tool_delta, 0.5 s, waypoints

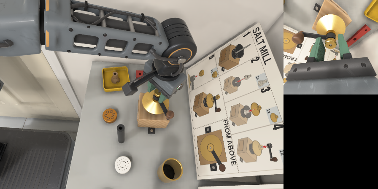R 85 452 267, 0 100 0, -67 0 74, 35. Camera 1380, 7 87 49, 100 -8 0

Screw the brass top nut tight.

R500500500500500434500
